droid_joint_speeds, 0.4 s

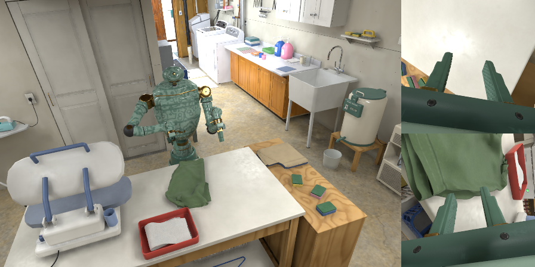R joints 77 34 -99 131 42 -109 48, 471 -85 118, 83 11 -54, 55 -8 83, 35. L joints 32 1 -1 124 65 -152 -24, 513 241 158, 58 0 -81, -81 0 -58, 45. Torso joints 342. Base. Camera 2029 -193 1162, -85 16 -51, 23 97 -8

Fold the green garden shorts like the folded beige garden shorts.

[-0.04, -0.03, -0.01, 0.12, 0.40, -0.46, 0.16, 0.68, 0.01, -0.01, 0.01, 0.00, 0.01, -0.03, 0.01, 0.59, -0.003, 0.000, 0.000, 0.000]
